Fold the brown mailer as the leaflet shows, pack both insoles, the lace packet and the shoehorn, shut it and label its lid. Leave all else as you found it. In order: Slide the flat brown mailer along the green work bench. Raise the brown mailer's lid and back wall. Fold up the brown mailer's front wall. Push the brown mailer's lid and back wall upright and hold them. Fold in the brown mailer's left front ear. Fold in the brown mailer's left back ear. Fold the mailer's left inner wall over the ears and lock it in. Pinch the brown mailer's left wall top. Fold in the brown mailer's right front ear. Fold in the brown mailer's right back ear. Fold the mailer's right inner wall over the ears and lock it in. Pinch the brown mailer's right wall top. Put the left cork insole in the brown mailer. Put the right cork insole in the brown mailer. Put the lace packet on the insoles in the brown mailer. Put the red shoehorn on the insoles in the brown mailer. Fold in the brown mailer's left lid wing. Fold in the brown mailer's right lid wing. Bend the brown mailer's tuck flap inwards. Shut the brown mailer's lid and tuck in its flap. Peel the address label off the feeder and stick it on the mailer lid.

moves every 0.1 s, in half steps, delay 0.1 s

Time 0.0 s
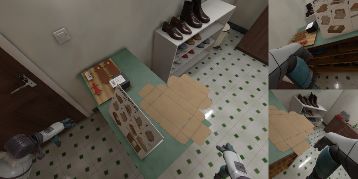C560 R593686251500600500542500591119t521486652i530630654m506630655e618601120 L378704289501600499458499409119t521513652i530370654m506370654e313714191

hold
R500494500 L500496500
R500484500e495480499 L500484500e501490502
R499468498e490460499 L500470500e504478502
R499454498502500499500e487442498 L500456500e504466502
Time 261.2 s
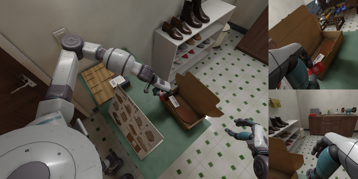C560 R620676291475582552584491554050t521523653i530593654m506593654e577670144 L539704353500600499400500502016t525467633i526418635m508444581e405621394

L585504435502498499500e608502494
L585504435502498499500e603506489
L583504436501496497500e602506483
L583506436499496498500e602508479
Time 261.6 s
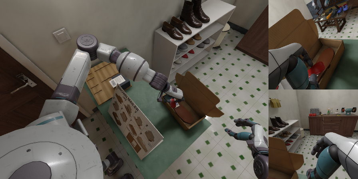C560 R620675291475582552584491554050t521523653i530593654m506593654e577670144 L556705340500600499400500500016t525467633i526418635m508444581e427621393

L582508435e606510474
L585504435500498500500e604508471
L580506438502498499500e593510468
L554500461501498497500e558506477
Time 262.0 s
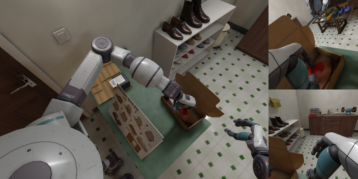C560 R620676291475582552584492554050t521523653i530593654m506593654e577671144 L572706327499600499400499498016t525467633i526418635m508444581e448623388

L519500484
hold
hold
hold
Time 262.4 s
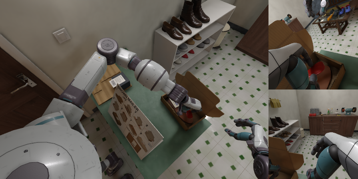C560 R620676291475582552584491554050t521523653i530593654m506593654e577670144 L577706324500600499400500497016t525467633i526418635m508444581e456623385

hold
L502500499
L502500499
hold
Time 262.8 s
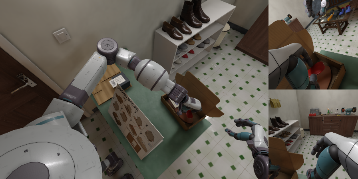C560 R620676291475582552584491554050t521523653i530593654m506593654e577670144 L577706324500600499400500497016t525467633i526418635m508444581e455624385

hold
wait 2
L505524504
L511548507
L512564509
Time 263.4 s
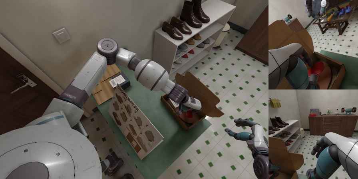C560 R620675291475582552584491554050t521523653i530593654m506593654e577669144 L578707324500600499400500497016t525467633i526418635m508444581e456624385

L514560508e511534496
L508558505e513528495
L504554502
L503544501
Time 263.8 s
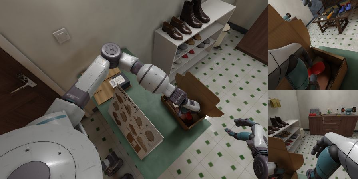C560 R620676291475582552584491554050t521523653i530593654m506593654e577670144 L580720326500600499400500497016t525467633i526418635m508444581e459631384

L500540500
L500532500
L500522500
L500512500
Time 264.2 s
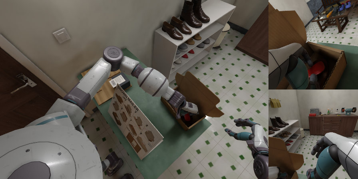C560 R620676291475582552584491554050t521523653i530593654m506593654e577670144 L580728326500600499400500497016t525467633i526418635m508444581e459637383

hold
hold
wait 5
Lt500499500i500502499
Lt501500500i500501500
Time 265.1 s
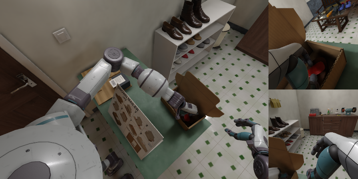C560 R620676291475582552584491554050t521523653i530593654m506593654e577670144 L580730326500600499400500497016t525467633i526418635m508444581e459638383

Lt500501500i500499500
hold
Lt500502500i500498500
Lt500503500i500496500m500501503
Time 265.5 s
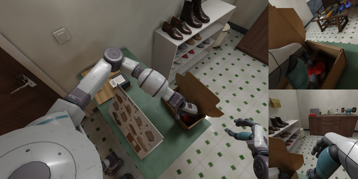C560 R620676291475582552584491554050t521523653i530593654m506593654e577670144 L580730326500600499400500497017t525468633i526417635m508444581e459638383

Lt499504500i499495500m500501507
Lm500501509
Lm500500507
Lm500500504
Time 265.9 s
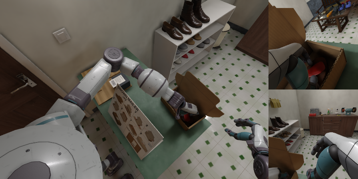C560 R620676291475582552584491554050t521523653i530593654m506593654e577670144 L580730326500600499400500497023t524472633i525412636m508446588e459638383

Li500499500m500500502
Lm500500502
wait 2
L500490500
L498470501e501474502
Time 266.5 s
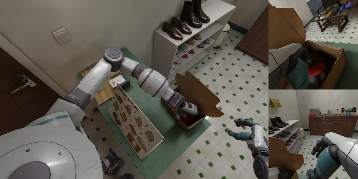C560 R620676291475582552584491554050t521523653i530593654m506593654e577670144 L580730326500600499400500497024t524472633i525411636m508446593e459638383

L498446501
L496430498
L487424498500498500500
L479424503498496501500e472454512
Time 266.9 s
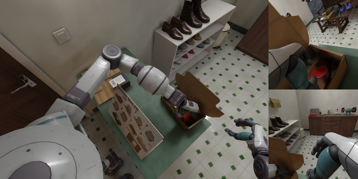C560 R620676291475582552584491554050t521523653i530593654m506593654e577670144 L580721326501600499400500497024t524473633i525411636m508446593e458632384

L456432517496490500500e455458518
L432444531494482501500e428470527
L411456542491476501500e405484531
L404454546490474499500e394484529
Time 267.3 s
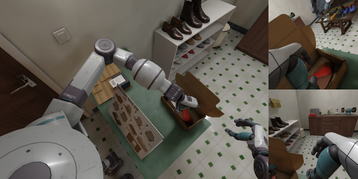C560 R620676291475582552584491554050t521523653i530593654m506593654e577670144 L572707328501600497400500490024t524473633i525411636m508446593e449625388

L422464537493480500500
L457482518
hold
hold
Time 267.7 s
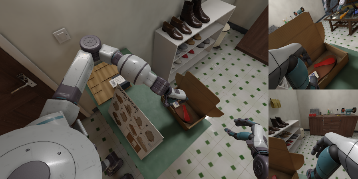C560 R619675291476582552584491554050t521523653i530593654m506593654e577670144 L556700335503600492403501477024t524473633i525411636m508446593e431623392

hold
L501500502500498500500i500499500
Lt500506506i499490503m500498506
Lt500524515i499471505m498485526
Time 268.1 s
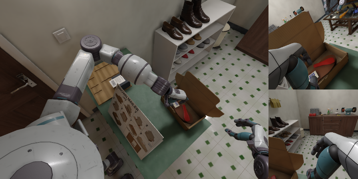C560 R620676291475582552584491554050t521523653i530593654m506593654e577670144 L557700335502600492403500477024t524473633i525411636m508446593e432623392

Lt499546512i502450501m497444545
Lt497559493i505446493m497413534
Lt495544485i506466491m500420511
Lt498524484i504481492m501455494
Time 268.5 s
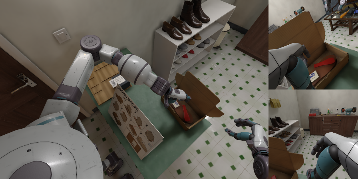C560 R620676291475582552584491554050t521523653i530593654m506593654e577670144 L557700335502600492403500476119t523520647i526359639m505392641e432623392

Lt501508492m501479493
Lt502503496m500489495
Lt501502498
hold
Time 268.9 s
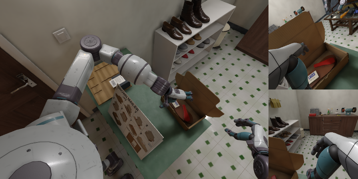C560 R620676291475582552584491554050t521523653i530593654m506593654e577670144 L557700335502600492403500476119t521544631i530340631m506342633e432623392

R499500503 L498500504t500498501i500502502m500502502
R495498515497500499500 L491498517496498500500t500494504i500506505m500506506
R489496528 L483498531492496498500t500492508i500509508m500509508
R485496537496502498500 L478496541488496496500t500490509i500510509m500510509
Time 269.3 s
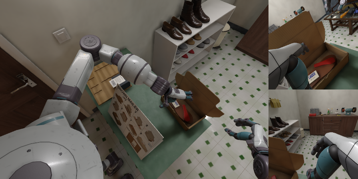C560 R620676292476582551584491554050t521523653i530593654m506593654e578671145 L556700336502600492403500476119t522542632i530343633m506343635e431623392

R482498541495502499500 L476498542488496496500t500489509i500510509m500511509
R484496540 L479496543489494497500t500490507i500511509m500511509e448502506
R486496539495500499500 L480496540487494498500t500493505i500511508m500511508e451500504
R487496536 L481496539488496496500t500496502i500511507m500511507e453500503
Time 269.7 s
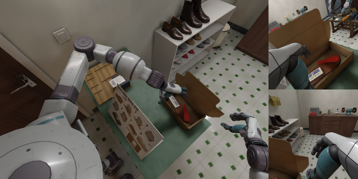C560 R616675300476584549584492553050t521523653i530593654m506593654e580672153 L552699344505599484404500472119t522529643i530356645m506356646e420625394

R485498537495502499500 L480500540488496496500t500497501i500511506m500511505
R485496537496502498500 L479496543489494497500t500497501i500511505m500511503
R486490539496502498500 L481492542487494498500t500494503i500511503m500511501
R485496537495500499500 L482494541486494497500t500492505i500511502m500510501
